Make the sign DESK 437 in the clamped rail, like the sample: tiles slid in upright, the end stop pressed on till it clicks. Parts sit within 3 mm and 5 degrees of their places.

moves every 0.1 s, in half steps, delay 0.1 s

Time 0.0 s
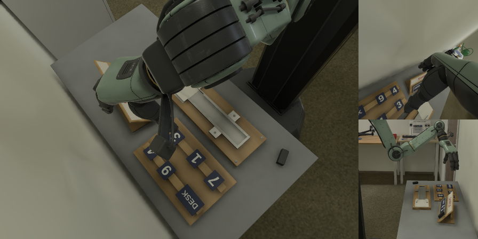C567 R473602298500600500407500537115t519487648i527625649m505626650r484626645e548584353

hold
B495500500
B484500500
B471500500
B466500500
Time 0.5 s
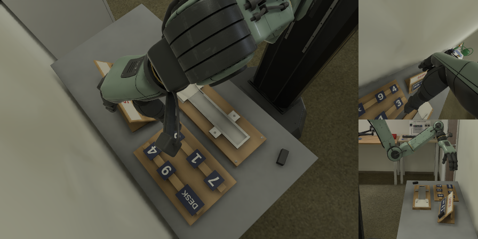C567 R476602300500600500407500537115t519487648i527625649m505626650r484626645e550584355

B470500500
B482500500
hold
hold
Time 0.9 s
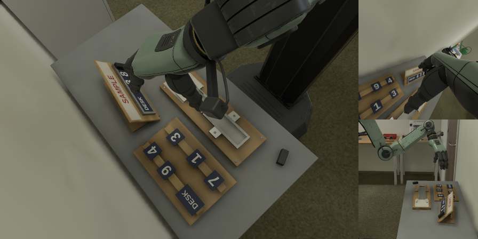C567 R487601308499600499407499537115t519487648i527625649m505626650r484626645e560584362

hold
hold
hold
hold
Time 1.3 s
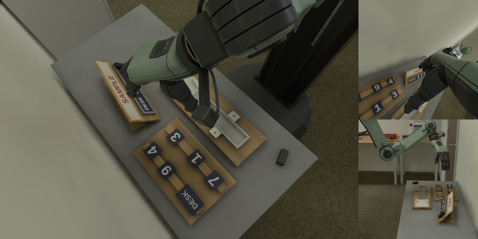C567 R485602307500600500407500537115t519487648i527625649m505626650r484626645e560584362

hold
hold
hold
hold
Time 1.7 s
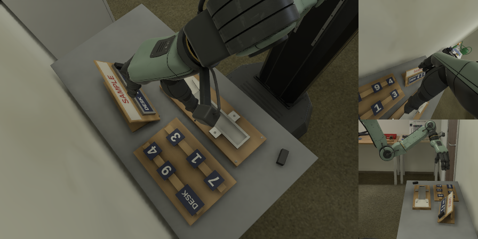C567 R485602306500600500407500537115t519487648i527625649m505626650r484626645e560584362

Rm500498500
Ri497500500m500477498r500488501
Ri495500500m501448482r500451492
Ri493500499m502437455r501430465
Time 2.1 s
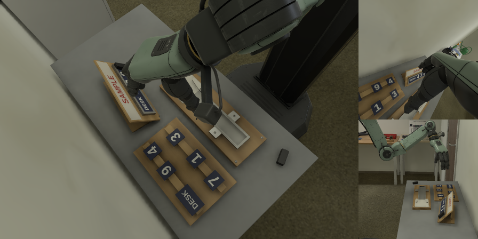C567 R486602307500600500407500537111t519487648i525625649m505609649r484617646e560584362

Rm502456450r503443438
Rm502482466r502475446
hold
Rm500499492
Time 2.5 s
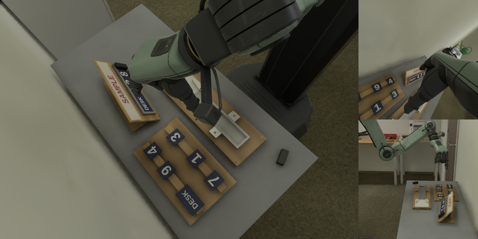C567 R486602307500600500407500537081t520487647i520621650m508553596r486549584e560584362

Ri500501500
R502506494497502500500t500503501i500497500
R505516486495506503500t500507501i500493500
R508532473490512505500t500510501i500491500
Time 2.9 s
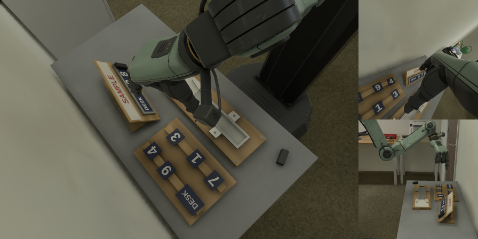C567 R486603306499600498408500538078t520489648i520618650m507553590r487549580e560584362

R513548455485520508500t500511500i500491500
R516560445482524508500t500510500i500490500
R516562442481524510500t500510500i500495500
R516560445481524513500t500505500i500495500
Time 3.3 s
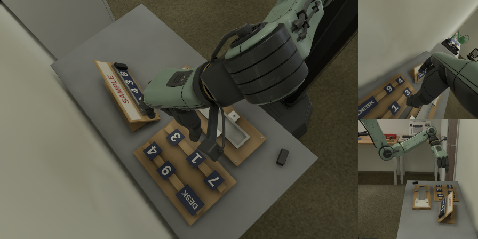C567 R488614295492599488415500552057t520503649i520606650m507553590r487549580e562584361

R517556448484522512500t500504500i500496500
R514550454484522512500t500504500
R512542462482524514500t500504500
R512536468482522514500t500504500i500495500r500500499
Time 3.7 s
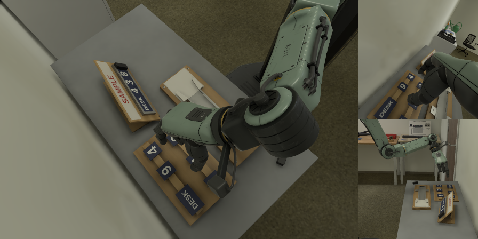C567 R491626284480596479426499567049t520509649i520601650m507553590r487549580e564583357

R512536468485520514500t500512500i501487500m500500497r500500497
R509538465491514508500t500501500i500499500m501500500r500499500
R510542461496506502500i499506500m500500501r500500501
R510544458i499508500
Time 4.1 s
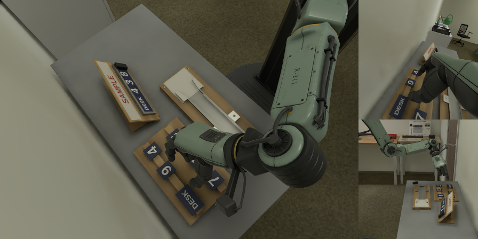C567 R493634276469591474435500576040t520515649i520595650m508553589r487548579e565581351

R511544457500500500500
R510544458
R510544458
R508538464
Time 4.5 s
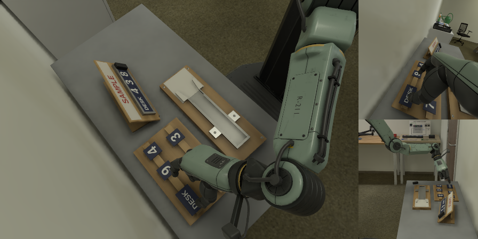C567 R494643268468591474435499576046t520512649i519601650m508553590r487549580e563575341

R507530474
R506518484
hold
R500500500
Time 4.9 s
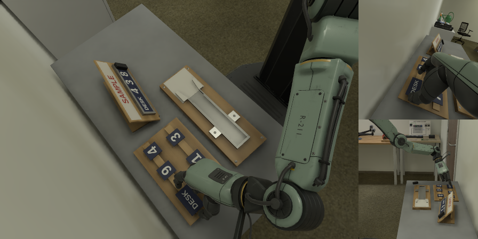C567 R496650262469591474435499576046t520512649i519601650m508553590r487549580e562569332

hold
hold
R499502499
R499506499
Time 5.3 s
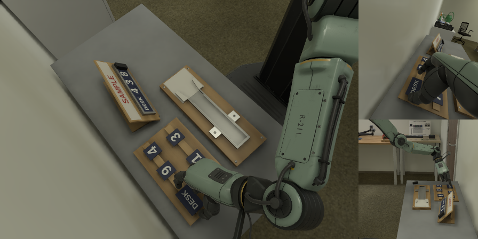C567 R496650262469591474435500576046t520512649i519601650m508553590r487549580e562569332

R500508500
R499510501500502500500
R499510501
R499510501
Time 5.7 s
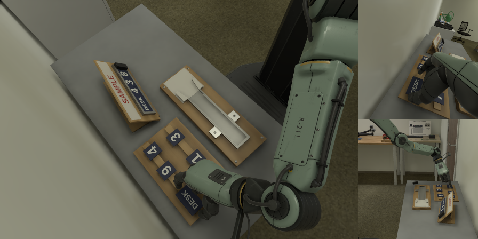C567 R496652262469591474436500577046t520512649i519601650m508553590r487549580e561567331

R500510500
R500508500
R500508500
R501510501
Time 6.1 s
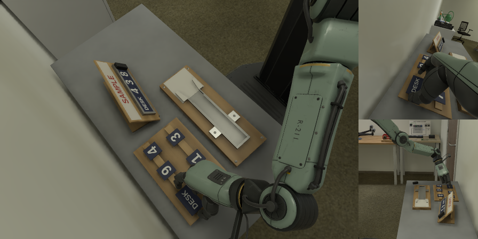C567 R496654262469591474436500577046t520512649i519601650m508553590r487549580e560566329

R500508500
R500506500
R500506500
hold
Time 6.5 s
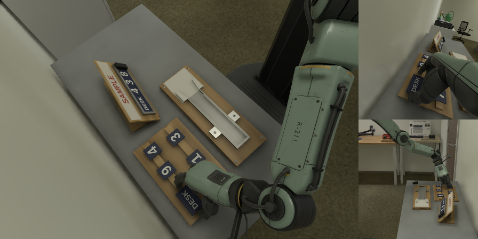C567 R496656262469591474436500577046t520512649i519601650m508553590r487549580e560564327

R500504500
hold
R500504500
R500504500
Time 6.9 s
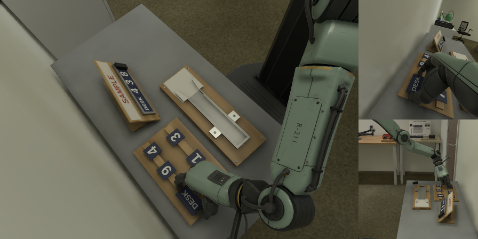C567 R496657262469591474436500577046t520512649i519601650m508553590r487549580e560563326

R500504500
R500506500
R500500500
hold
